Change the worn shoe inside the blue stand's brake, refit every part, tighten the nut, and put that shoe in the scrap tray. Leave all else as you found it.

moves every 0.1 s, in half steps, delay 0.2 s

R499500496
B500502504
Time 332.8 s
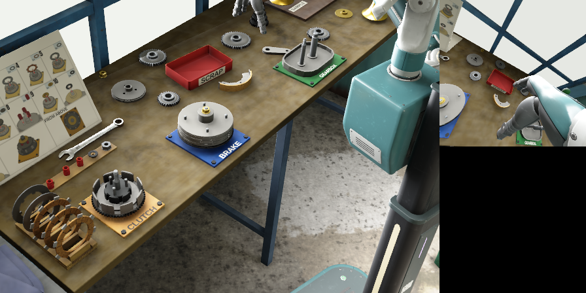C542 R530717621500600500439500579096t515488623i521606624m504606625r487607622l472604602e617688642

B501506515
B503513531
B504520548
R495500495 B505525561
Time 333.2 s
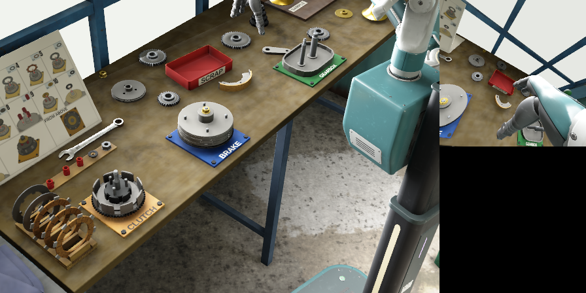C542 R526717617500600499436500577096t515488623i521606624m504606625r487607622l472604602e610688640

B505529570
B505531575
B505532577
B505531576
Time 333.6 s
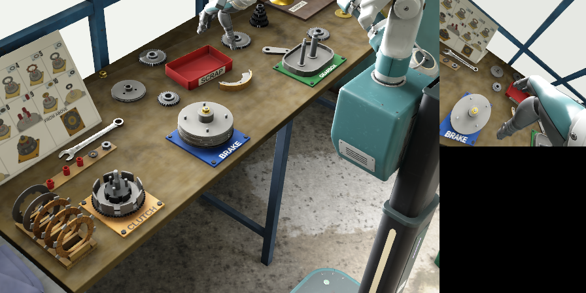C542 R501717591500600499423501564096t515488623i521606624m504606625r487607622l472604602e581688630

B504529570
B504525561
B503520549
B503514534
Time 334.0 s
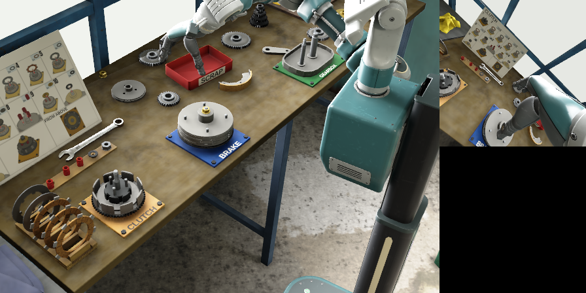C542 R482717559501600500412501547096t515488623i521606624m504606625r487607622l472604602e553687613

B501507518
hold
hold
hold
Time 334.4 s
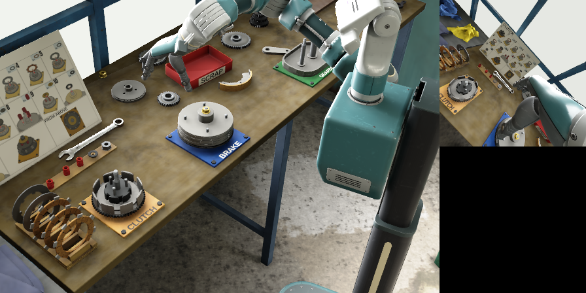C542 R477717547501600500409501541096t515488623i521606624m504606625r487607622l472604602e544687606

hold
hold
hold
hold
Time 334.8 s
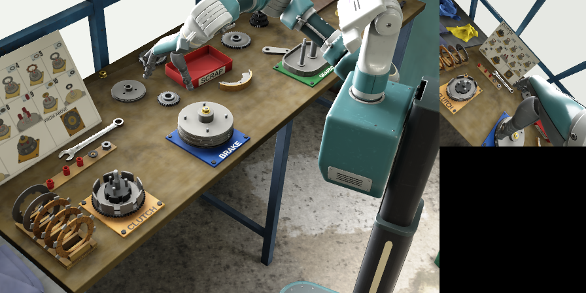C542 R478717548500600500409501541096t515488623i521606624m504606625r487607622l472604602e544688606

hold
hold
Ri499500500m500491500r500498500
Ri497500500m500470494r500475500l501490505
Ri495500500m501447474r501445484l504460505
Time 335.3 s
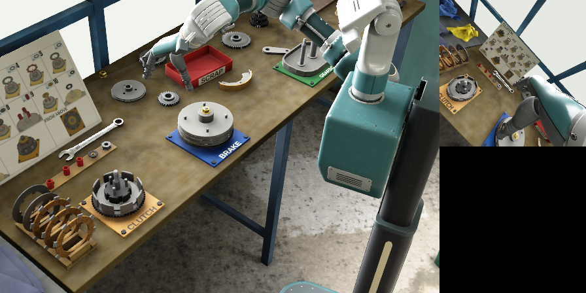C542 R478717548500600500409501541096t515488623i521606624m504604625r487606622l472604602e544688606

Ri495500500m502449453r502441459l507438484
Rm502470457r502461446l506448457
Rr502487462l503475456
Rl500497475
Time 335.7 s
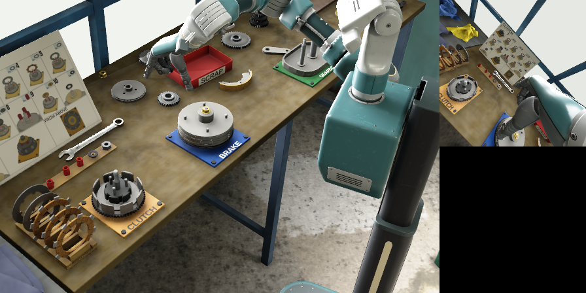C542 R478717548500600500409501541072t515488623i515605624m506545583r489541584l478542588e544688606

Rm500499498r500500495l500500493
Rr500500498l501500498
Rl501500498
Rl501500498
R502502498500506500500t500505502i500489502l500501497
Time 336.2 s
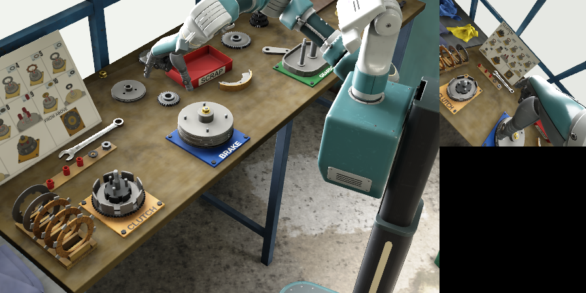C542 R478717548500600500409501541072t515488623i515605624m506543575r490540566l479538562e544688606

R506506503500518500500t500511502i500483500
R508514510500536500500t500511501i500484496e500482488
R513520517502552500500t500511500i500488490e508456477
R516526521502568500500t500509496i501489484e515434462
R517528526500578500500t500510489i501490487e513432452
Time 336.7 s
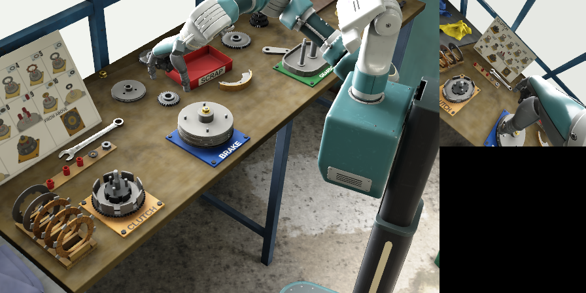C542 R479719550500600499417501556052t515499625i515587622m506543575r490540566l479539559e545683604

R517532528500584500500t500512483i501490493e506444446
R517532530500586500500t500510485i501491498e501456443
R519532530502586500500t501511492i501495500e497466442
R519530530500586500500t501510497i500497500e488486455
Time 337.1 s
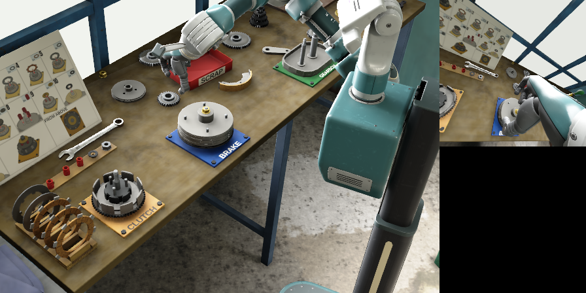C542 R482725555500600499458501591030t516513612i516574608m506543575r490540566l479539559e547672594

R519532530500584498500t500503499i500496499m500500499e483496460
R519534530500584498500t500510497i502486494m500500497r500501498l500500498e482504468
R519532528502584500500t501500500i500499500m500501500r500501500l500499500e479514482
R519532528502586500500t501502500i499504501m500500501l500500501e478528498
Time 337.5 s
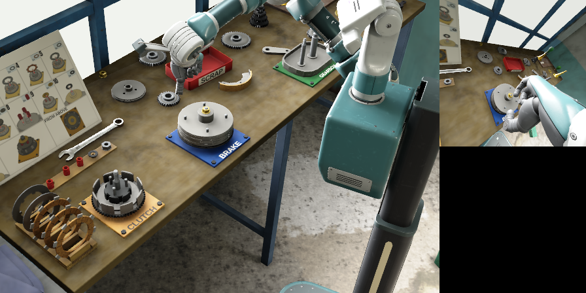C542 R485732562501600499516501599018t516522606i517568607m506543574r490540566l479539559e545669586

R519534530500586500500t501499501r500500501e480532510
R521534530500586500500e484534517
R521532530500584500500e488536530
R521532530500584500500e492538539
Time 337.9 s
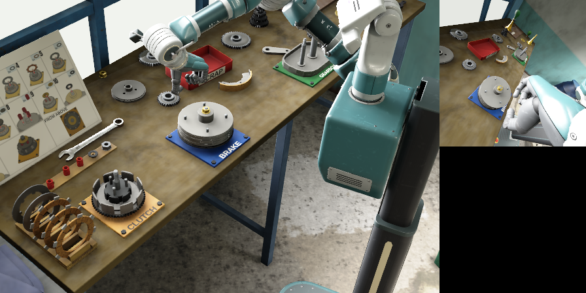C542 R489739568500600500569500572016t517525606i517568607m506543574r490541566l478539560e541674587

R519534530500584500500
R519534530500586500500
R519534528502586500500
R521532529500586500500e522532565
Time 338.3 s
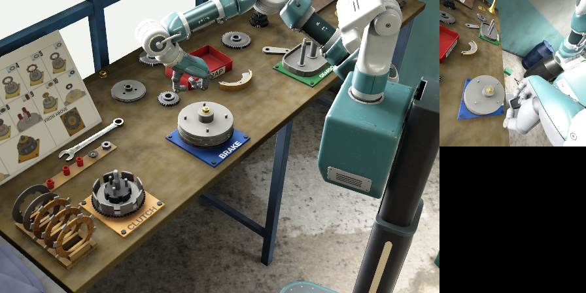C542 R492745575500600500598500521016t517526606i517569607m506543574r490541566l478539560e541681596

R521532529500584500500e531532571
R521532530500584500500
R519534528502584500500
R519534528500586500500e557530576
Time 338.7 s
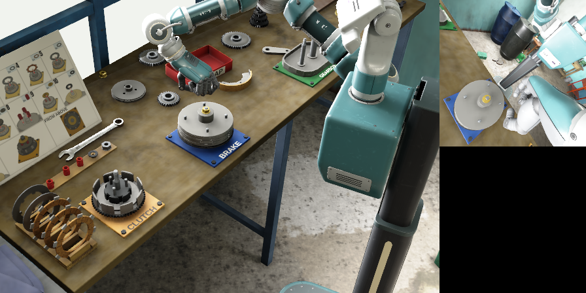C542 R496752581500600500593500462016t517526606i517569607m506543574r490541566l478539560e547686609

R519530526500582502500e564542582
R519528528500576502500e566536572
R514522521500562500500
R510516512500548500500
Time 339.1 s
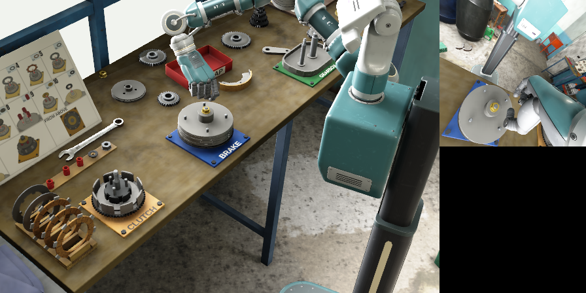C542 R499759587500600500557500418016t517526606i517569607m506543574r490541566l478539560e560692624

R506510503500530500500e528512524
R504504501
hold
hold
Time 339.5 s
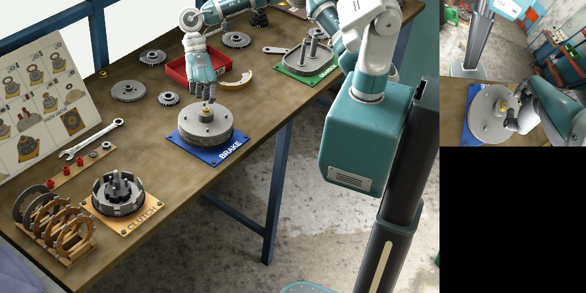C542 R501762590500600500529500404016t517526606i517569607m506543574r490541566l478539560e566693629

hold
hold
hold
R503498496
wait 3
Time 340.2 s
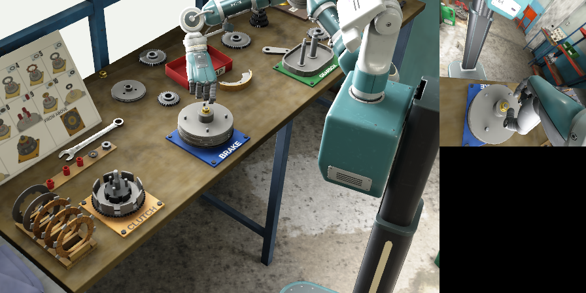C542 R501762590500600500530500405016t517526606i517569607m506543574r490541566l478539560e566693629

R499516494500504500500
R496532491500508500500
R495546493500510500500
R497546493
R499538496
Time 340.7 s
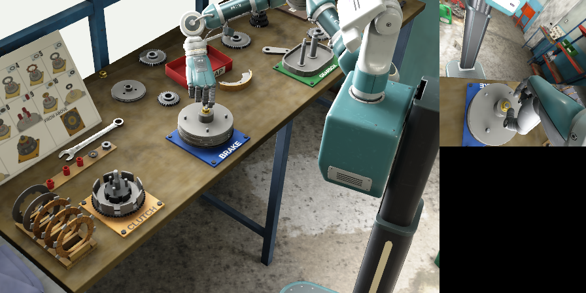C542 R500767590500600500525500403016t517526606i517569607m506543574r490541566l478539560e565696629

R501524496
R501516496
R503512496502502500500
R501508496
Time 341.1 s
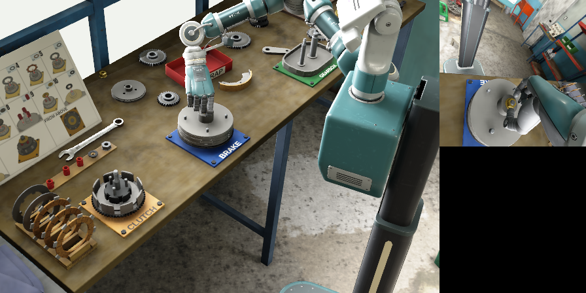C542 R500773589500600499525499403016t517526606i517569607m506543574r490541566l478539560e564699630

hold
R500500498
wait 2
R502502498
R502504498i500499501
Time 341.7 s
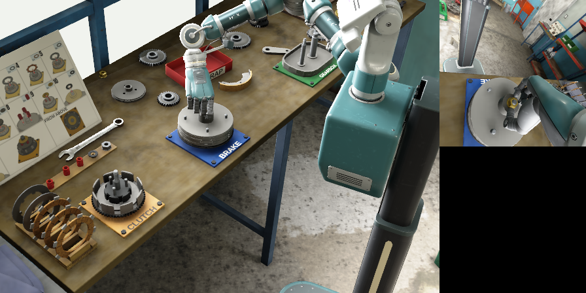C542 R500775589500600500524500403016t517526606i517569607m506543574r490541566l478539560e564699630

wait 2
R502496498500498500500t500505500i500496501
R502490498500496500500
R500490498500494500500i501495500
R501494496500494500500t500502500i501495500
R501498496500494500500i501495500
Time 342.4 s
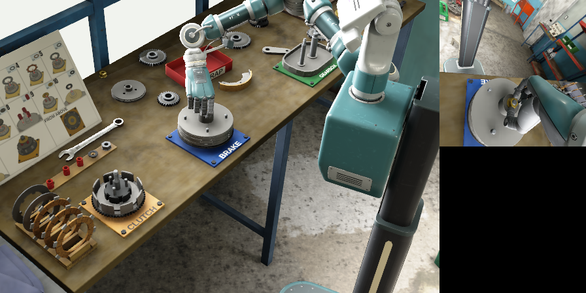C542 R500774590500600500525500403010t517529606i517565608m506543574r490541566l478539560e564699630

R501498496500494500500t500497500i500495500
R500500498502494500500t500500499i500498498
R502500498502488500500t501506497i501494496m500500498r500500498l501500498
R502500498500454500500t501511496i502491494m500500497r500500497l501500497
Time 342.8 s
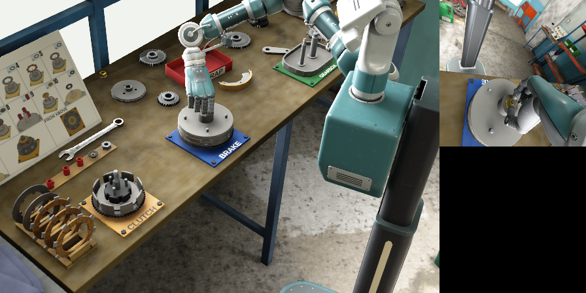C542 R500773589500600500530499404008t517529606i518561609m506543574r490541566l478539560e563699629

R502498498500416500500t501510496i502489494m500500497
R501498496500392500500t500511496i502488494m500500497r500500497l501500497e429508447
R503498496500388500500m500500497r500500497
R502498498500386500500i503487494m500500497l500500498
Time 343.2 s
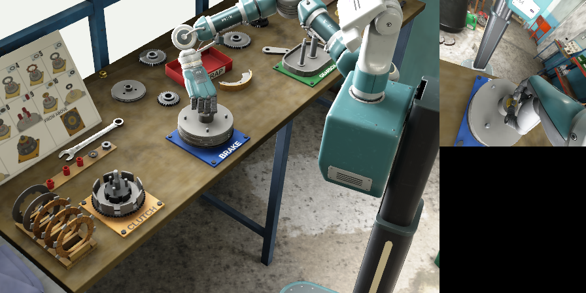C542 R500773589500600500564500423006t518531606i518561608m506543571r490541563l479539557e554700623

R502498498500388498500t500510495m500500497r500500497l500500498
R502500498502388498500e467486459
R500500500502388500500i501487493m500500497r500501497l500501498
R500498500500386500500
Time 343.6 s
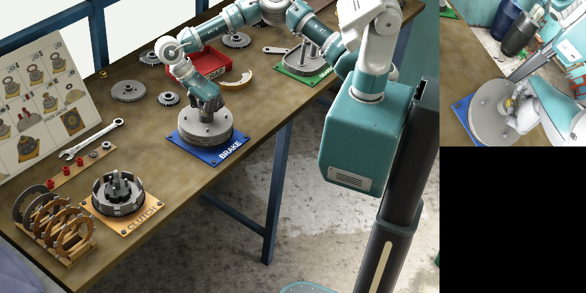C542 R501773589500600500600500490005t518532606i520561609m506543567r490540560l479539554e546699614

R500498502500386500500m500500497r499501498l500501498
R498498500500386500500e509470496
R498498500500388500500
R498498500500388500500t502510495m500501499r500501499l500501499
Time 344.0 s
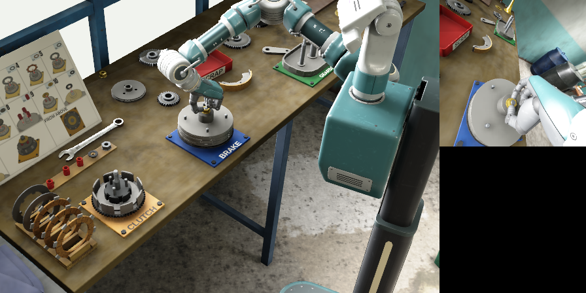C542 R501773589500600500577500564005t517532606i520561609m506543564r490541557l479540552e546694612

R496498499500388502500
R496498499500386502500e550474534
R496498499500386502500
R496498499500386500500
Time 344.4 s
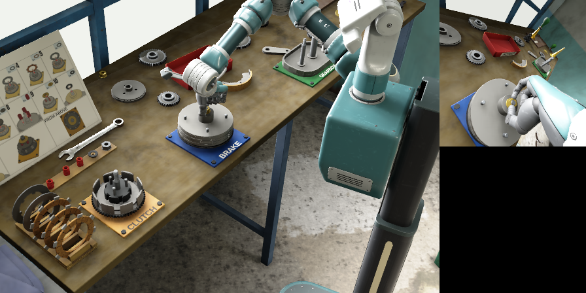C542 R501773590500600500510500599006t517532606i520561609m506544563r490542556l478541551e553689617

R496498497500386500500
R497500495498386500500e594526571
R497500495498388502500
R497500495498388502500
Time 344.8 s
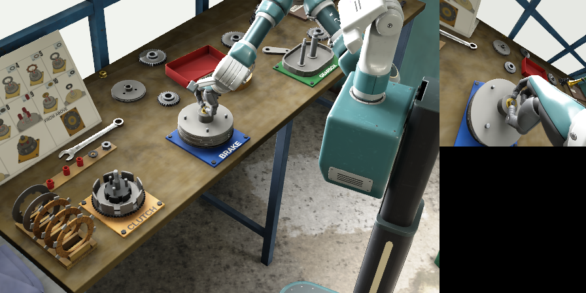C542 R501773590501600501437500577006t517532607i520561609m506544563r490542556l478542551e568689628

R497500495500392502500
R497500493500404502500
R499500494498420502500
R499500494498430500500t503510495m500501500r500501499
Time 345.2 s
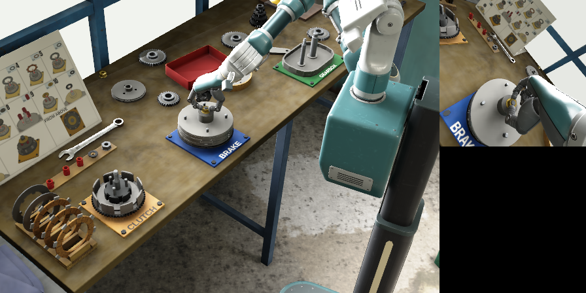C542 R501773591501600501401501513006t517531607i520560609m506544563r490542556l478542551e585694637

R499500494498450502500t501505498i500494497
R499500494t499500500i500500501m500499500r500499500
R499500494t499499500i500501500m500499500r500499501
Rt499498500i500502500
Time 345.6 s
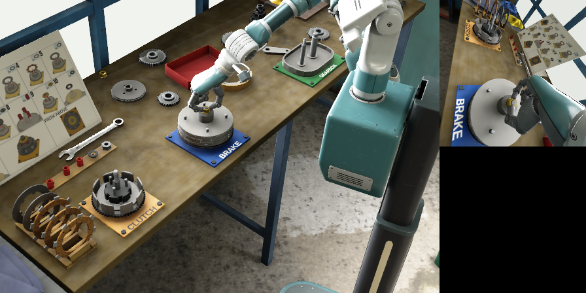C542 R500773590500600501404501471007t518531607i520560609m506545563r490543556l478542551e588694638

Rt500497500i500503500
Rt500497500i500504500
Rt500494500i499506499m500499505r500499504l500499501
Rt499495500i498504499m500499507l501498505
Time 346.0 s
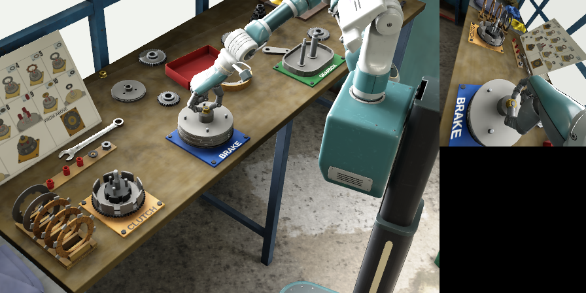C542 R500773590500600500404500471010t517528607i520563609m506544563r490542557l478542551e588694638

Rt499498499m500499507l500499504
Rt500502499m500501506r500499505l500499503
Rm500501504l500500502
R503500496m500501503r500500504
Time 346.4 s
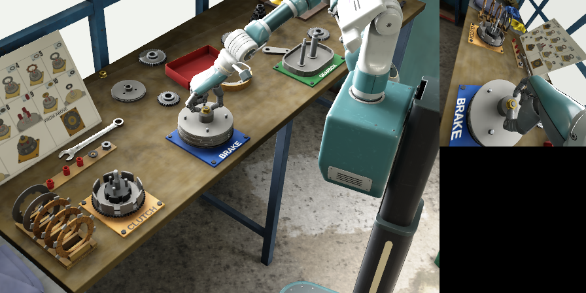C542 R500773590500600500404500471017t517524607i518568608m506543570r490541561l478540555e588694638

Rr500500502l501500502
Rm500500501r500500502
Rl500500502
R501498496500506500500e503512505
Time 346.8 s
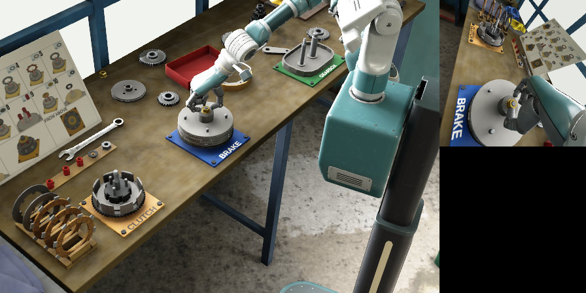C542 R500773590500600500404500471015t517526606i518568608m506544574r490540565l479540558e588694638

R503500496500532498500e502530511
R503500496500558500500e495550513
R500498498502578500500l501499501e476552508
R500498498502592500500
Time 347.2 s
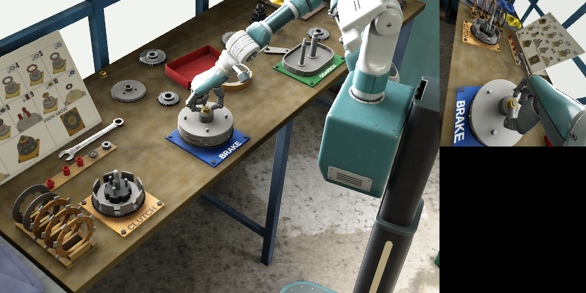C542 R501773590501600500400501491015t517526606i518568608m506544574r490540566l478540559e588699640

R501498496500604500500
R501498496500608502500e410488462
R501498496502610500500
R501500496502610500500e401482444
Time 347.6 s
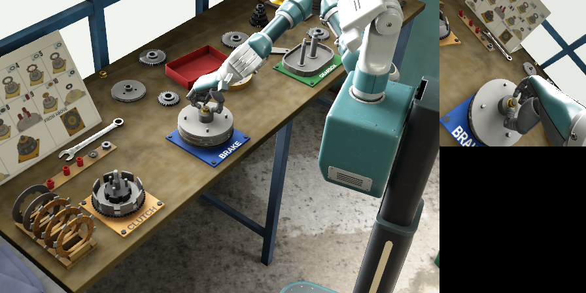C542 R501773590500600499417501556015t517526606i518568608m506544574r490540566l479539560e575702636

R503500496500610498500e408484439
R503500496500610498500
R503500496500610498500e428482439
R503500496500610498500e437470435
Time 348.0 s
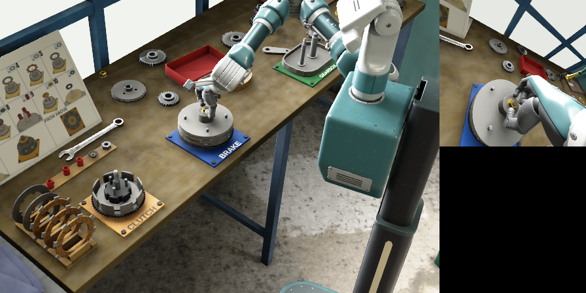C542 R501773590499600499478501598015t517526606i518568608m506544574r490540566l479539560e558700625

R501496496502610498500
R503498496500610500500
R503500496500610500500
R502500498500610500500
